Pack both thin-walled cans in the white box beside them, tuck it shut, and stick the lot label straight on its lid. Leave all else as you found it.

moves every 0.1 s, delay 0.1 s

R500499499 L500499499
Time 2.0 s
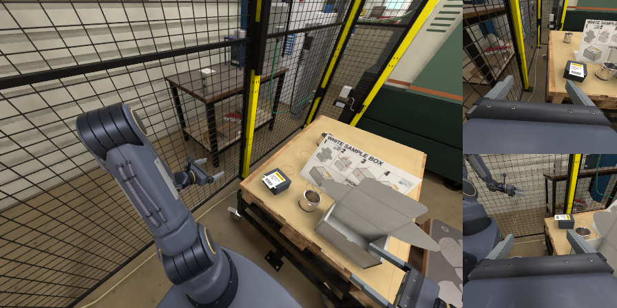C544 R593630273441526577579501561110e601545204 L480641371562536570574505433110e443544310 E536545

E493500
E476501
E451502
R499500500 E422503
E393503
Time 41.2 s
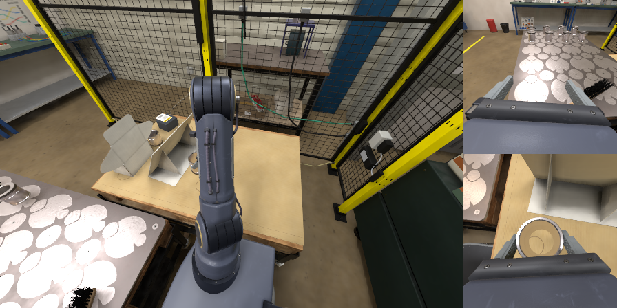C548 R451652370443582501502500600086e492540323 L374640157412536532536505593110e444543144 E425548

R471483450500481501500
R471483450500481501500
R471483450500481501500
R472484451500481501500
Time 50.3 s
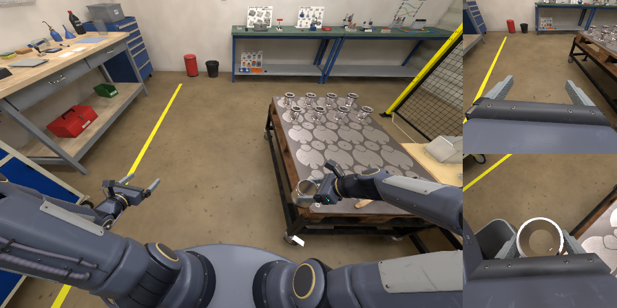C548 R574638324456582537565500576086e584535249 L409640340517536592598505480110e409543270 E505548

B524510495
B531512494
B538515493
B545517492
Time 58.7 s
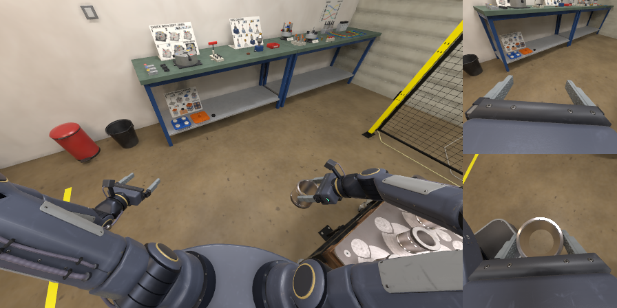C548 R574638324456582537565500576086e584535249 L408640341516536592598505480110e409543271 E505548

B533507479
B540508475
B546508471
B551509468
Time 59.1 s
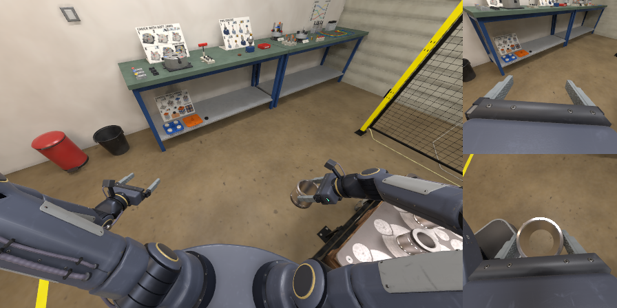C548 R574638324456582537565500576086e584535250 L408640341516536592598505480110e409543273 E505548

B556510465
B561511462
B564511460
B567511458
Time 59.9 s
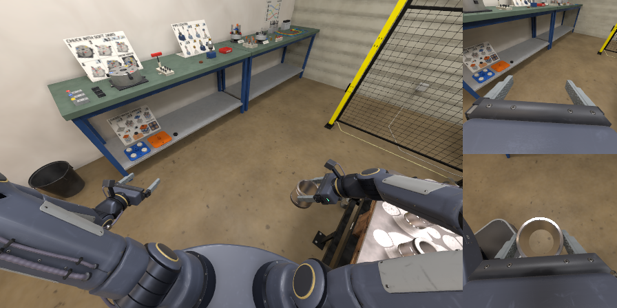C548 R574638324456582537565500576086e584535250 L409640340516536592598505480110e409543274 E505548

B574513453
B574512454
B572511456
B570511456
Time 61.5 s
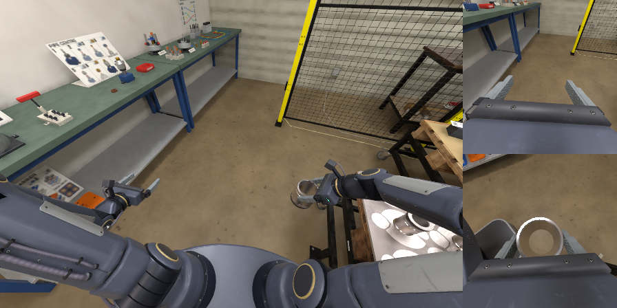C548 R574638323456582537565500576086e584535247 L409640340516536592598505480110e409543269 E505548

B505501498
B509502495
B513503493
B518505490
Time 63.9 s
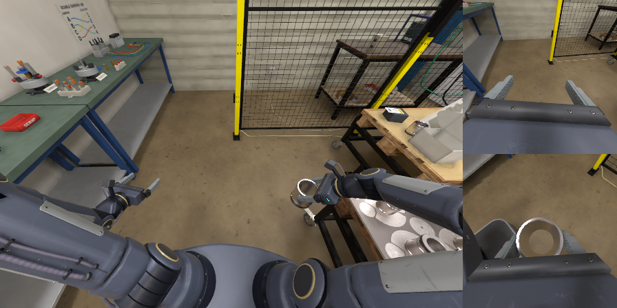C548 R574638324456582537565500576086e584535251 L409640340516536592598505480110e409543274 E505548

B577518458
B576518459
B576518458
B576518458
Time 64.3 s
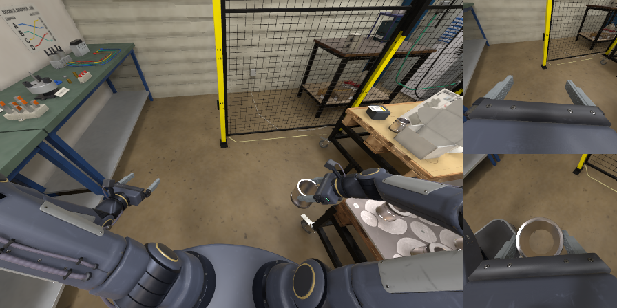C548 R574638324456582537565500576086e584535250 L409640340516536592598505480110e409543274 E505548

B577518458
B575517459
B575517459
B572517460
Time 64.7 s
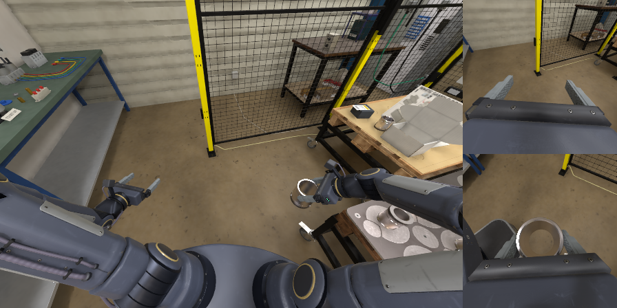C548 R574638324456582537565500576086e584535250 L409640340516536592598505480110e409543274 E505548

B570516461
B568516462
B567516463
B564515465
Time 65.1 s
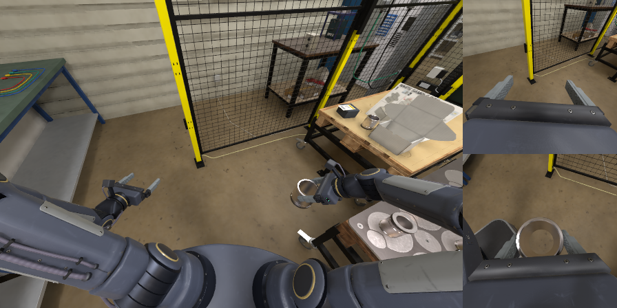C548 R574638323456582537565500576086e584535250 L408640340516536592598505480110e408543273 E505548

B563515466
B559514468
B555513469
B553513470
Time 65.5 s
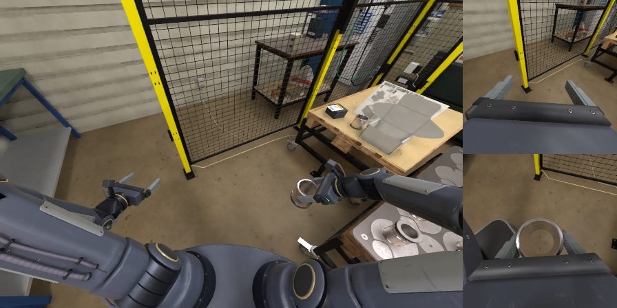C548 R574638324456582537565500576086e584535250 L408640340516536592598505480110e409543273 E505548

B549512473
B546511475
B542511477
B539510479
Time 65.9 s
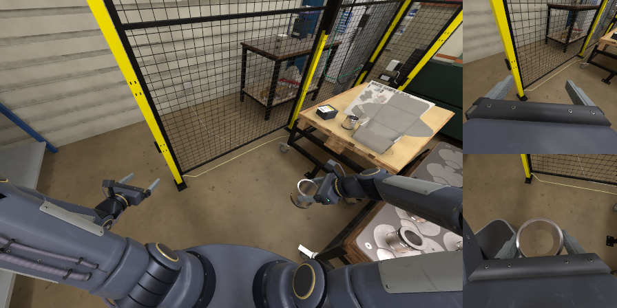C548 R574638323456582537565500576086e584535249 L408640340516536592598505480110e408543272 E505548

B535509481
B530508483
B526507485
B522505488
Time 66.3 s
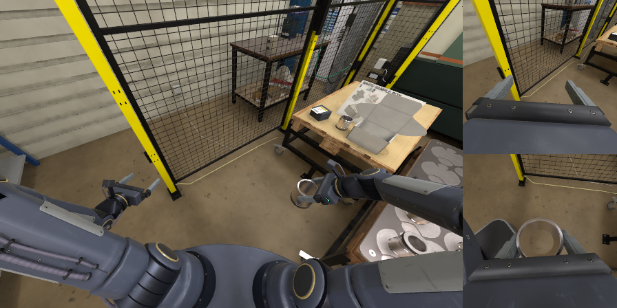C548 R574638323456582537565500576086e584535248 L408640340516536592598505480110e409543270 E505548

B517504491
B513503493
B509503495
hold
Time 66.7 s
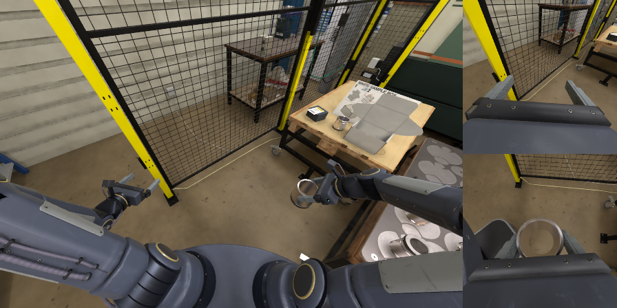C548 R574638323456582537565500576086e584535248 L408640340516536592598505480110e409543269 E505548

B504501497
B508502493
B517505486
B525507480
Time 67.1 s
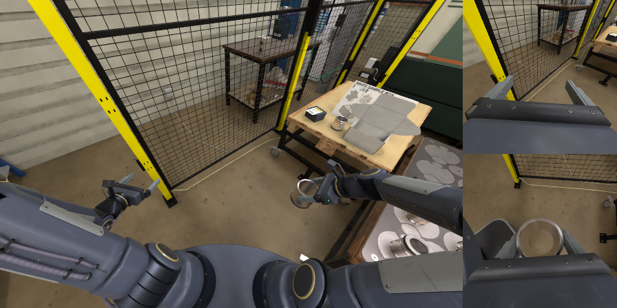C548 R574638324456582537565500576086e584535249 L408640341516536592598505480110e408543271 E505548

B532509473
B539511468
B545513463
B553515457
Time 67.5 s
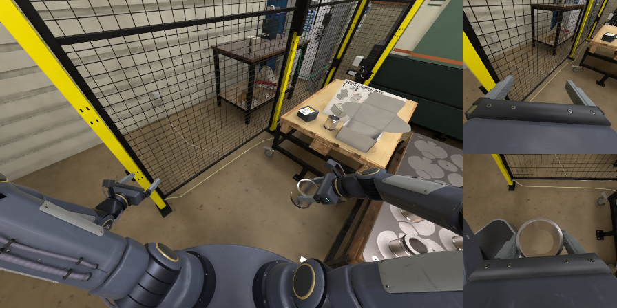C548 R574638324456582537565500576086e584535250 L408640341516536592598505480110e408543274 E505548

B558516453
B562516450
B565517447
B568517444
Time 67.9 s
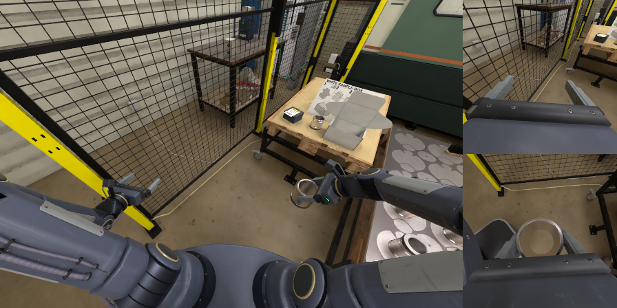C548 R574638324456582537565500576086e584535250 L409640341516536592598505480110e409543275 E505548

B570518443
B572518442
B573519441
B570518443
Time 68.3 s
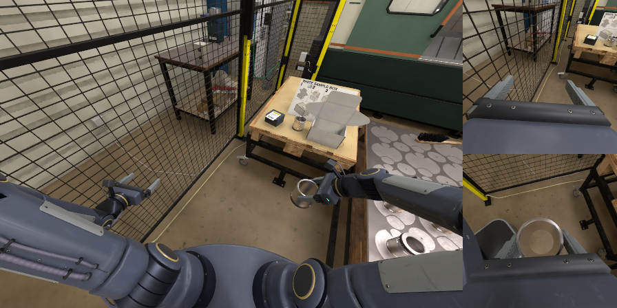C548 R574638324456582537565500576086e584535250 L409640340516536592598505480110e409543274 E505548

B570518443
B566517445
B564517447
B560516451
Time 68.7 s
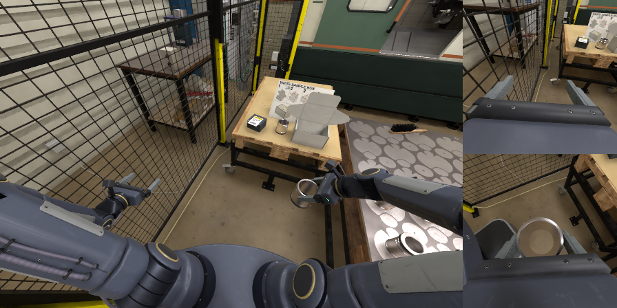C548 R574638324456582537565500576086e584535250 L408640340516536592598505480110e409543274 E505548

B554515456
B548513460
B542511466
B535510472
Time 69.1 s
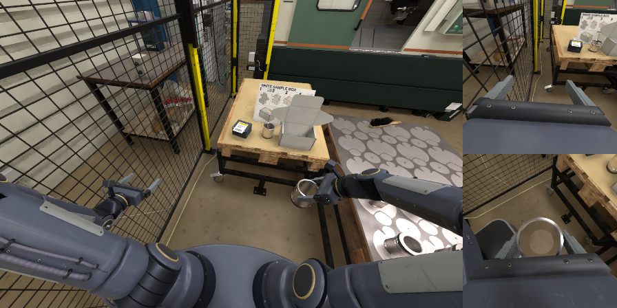C548 R574638323456582537565500576086e584535248 L409640340516536592598505480110e409543271 E505548

B529508477
B521506483
B513504489
hold
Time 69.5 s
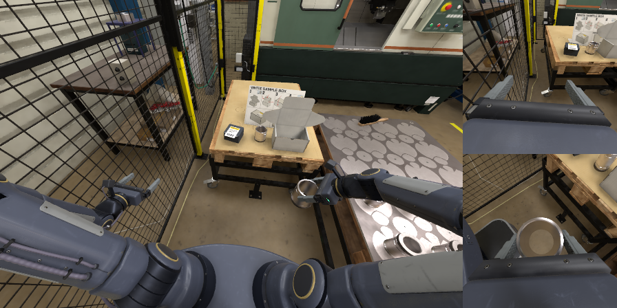C548 R574638323456582537565500576086e584535247 L408640340516536592598505480110e409543269 E505548

hold
hold
hold
hold
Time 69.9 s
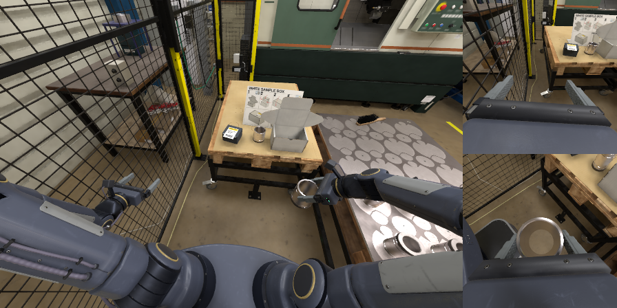C548 R574638324456582537565500576086e584535248 L408640340516536592598505480110e409543269 E505548

B502499500
B508496499
B517493499
B526489498
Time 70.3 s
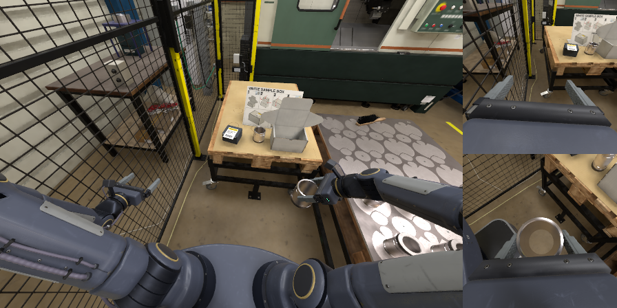C548 R574638324456582537565500576086e585535250 L409640341516536592598505480110e409543271 E505548

R501497500 B534485497
B542481496
B548479496
B554476496
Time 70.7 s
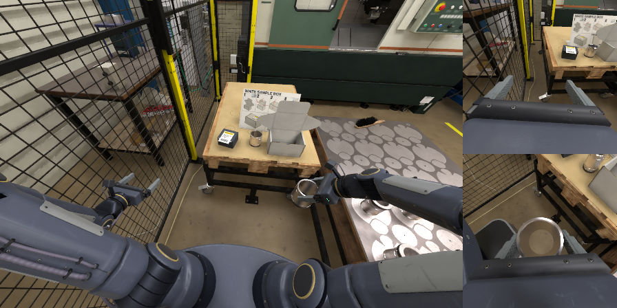C548 R574638324456582537565500576086e586535251 L409640341516536592598505480110e410543272 E505548

B559474496
B561473495
B565471495
B565471495
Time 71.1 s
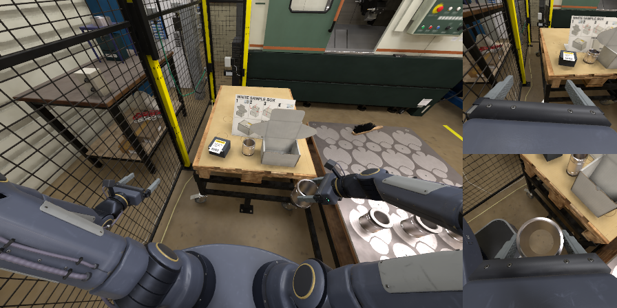C548 R574638323456582537565500576086e586535251 L408640340516536592598505480110e410543272 E505548

B567470495
B567471494
B565472494
B561473495
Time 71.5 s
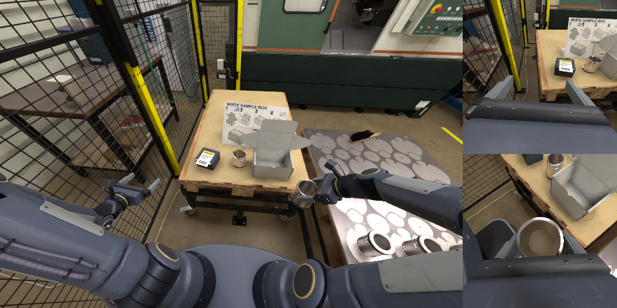C548 R574638324456582537565500576086e586535251 L408640340516536592598505480110e410543273 E505548

B554476496
B550478496
B543481496
B536484497
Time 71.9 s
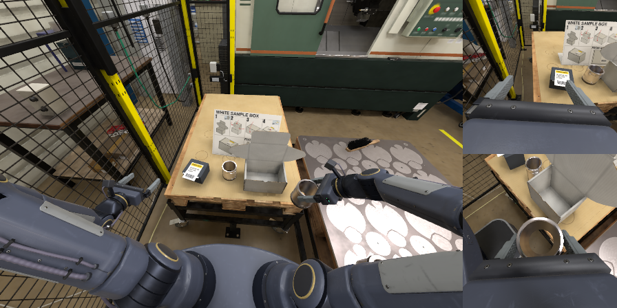C548 R574638323456582537565500576086e585535249 L408640340516536592598505480110e410543271 E505548

B529487498
B521491499
B511495499
hold
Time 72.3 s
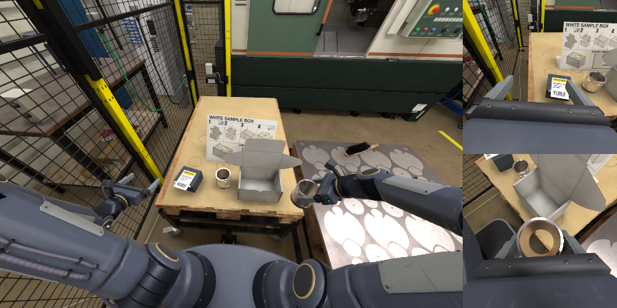C548 R573638323456582537565500576086e584535247 L408640340516536592598505480110e408543269 E505548

hold
hold
hold
hold
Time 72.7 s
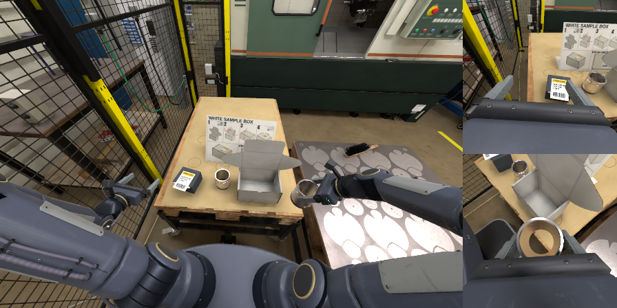C548 R574638323456582537565500576086e584535248 L408640340516536592598505480110e409543269 E505548

hold
hold
L505501501499502501500
L513504504498505502500
L524507508496509503500
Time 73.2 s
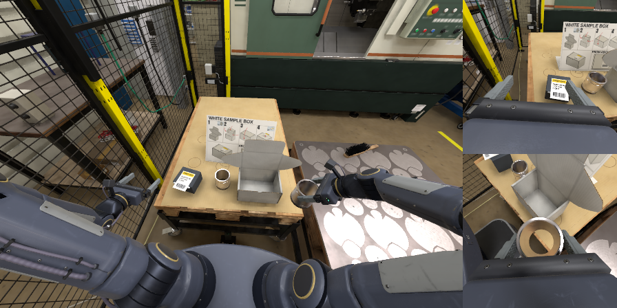C548 R574638324456582537565500576086e584535248 L410640341518537591597506479110e409543270 E505548

L533511512494513504500
L539513514493515505500
R500496499 L541514514492516505500
R498497502500497500500 L543514515492517506500
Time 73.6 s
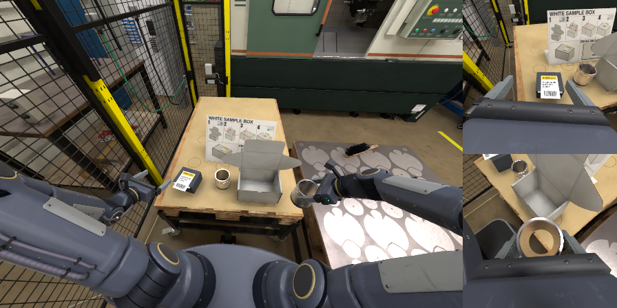C548 R574638324456582537565500576086e584535248 L424645346532546583591509460110e409544274 E505548

R495499508500494500500 L543514515493517506500
R491501516501489500500 L545515516492516505500
R487503521501485501500 L545515515492516505500
R485504525500482501500 L547515516492516506500
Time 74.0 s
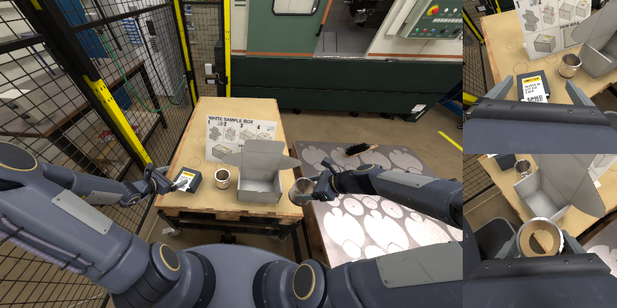C548 R571640329452582532555500583086e587538257 L442652353546558567578510439110e409547283 E505548

R485504526500482500500 L545515515493516506500
R484503527501482500500 L543514514493516505500
R484503527501482500500 L541514514493516505500
R484504527501483500500 L539514513492516506500
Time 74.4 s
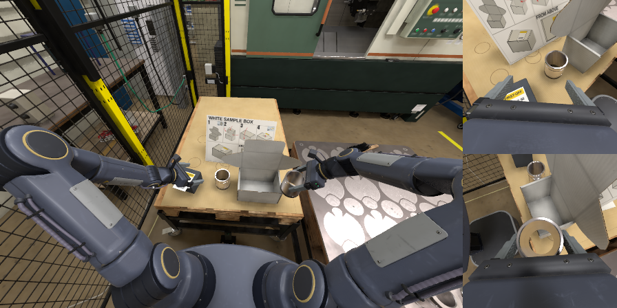C548 R564643340445582518531500595086e591544273 L461658360554568549561508421110e414551296 E505548

R483504525501484500500 L537513512492516506500
R474505523501488500500 L535511510493516505500
R468505520500493500500 L530510509493514505500
R469504514 L523507507495511504500
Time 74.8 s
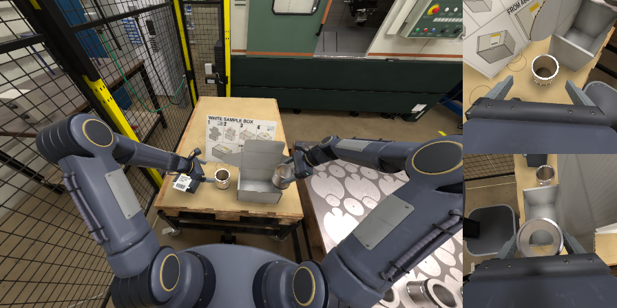C548 R555647350443582507511500599086e589550286 L476664365557577528540503409110e430553309 E505548

R477501509 L515504504497507502500
R487498503501500501500 L507502501499503501500
R496496500
L499499499500500500500
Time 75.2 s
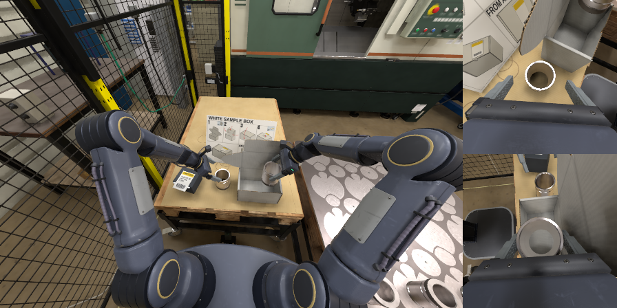C548 R546649354443582506509499600086e587551290 L482666366557580519532500405110e435555312 E505548

hold
hold
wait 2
L500498499
hold
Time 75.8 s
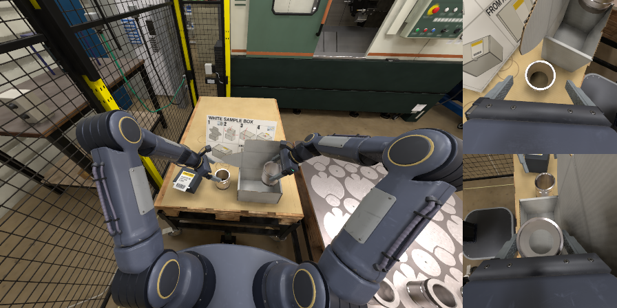C548 R546649354443582506510499600086e587551290 L482666366557580519532500405110e435555312 E505548

hold
L500499499
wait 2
R500501499
R500506499
R500515499499500500500
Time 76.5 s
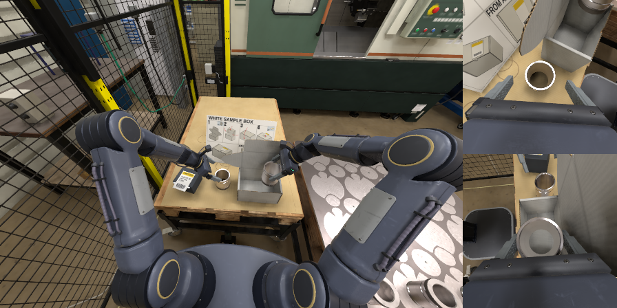C548 R546650354443582506510499600086e587552291 L482666366557580519532500405110e435554312 E505548

R500522500
R500528500 L502502500
R500530499 L504507500
R500532499 L507513501
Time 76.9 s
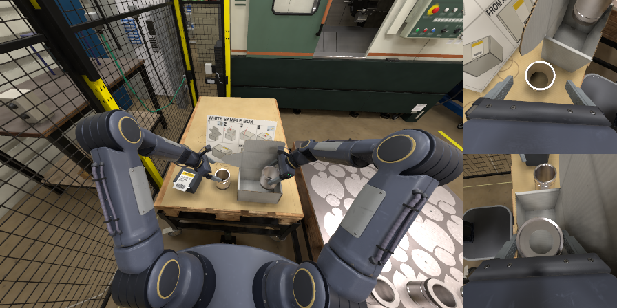C548 R546661354443582505510500600086e589558297 L483666367557580519532500405110e435555313 E505548

R500532498 L509518502
R501529499 L511521502
R501526499 L511522502
R501519499 L511522502
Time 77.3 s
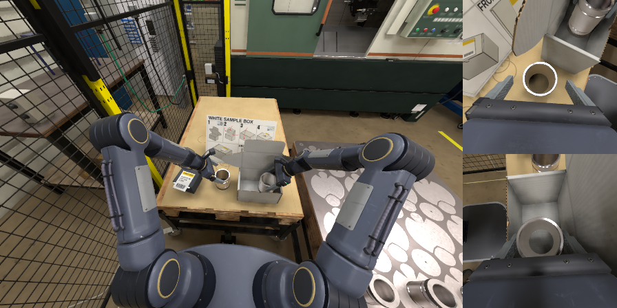C548 R546676354443582505510500600086e591567304 L487674367557580519532500405110e436562319 E505548

R501513499 L511521502
R501506499 L508515501
R500502499 L505510500
R500498499
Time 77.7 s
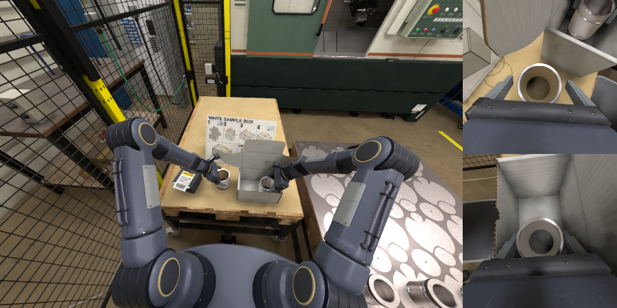C548 R546682354443582505510500600086e592571306 L491682369557580519532500405110e436568323 E505548

hold
L500499500
R500500499500500500510 L500499500500500500493
R500500499500500500507
hold
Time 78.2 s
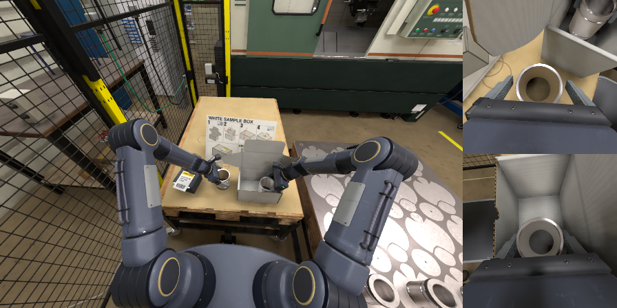C548 R546683354443582506510500600086e592571306 L491683369557580519532500405110e437568324 E505548

L500500499500500500493
hold
L500499499500500500493
hold
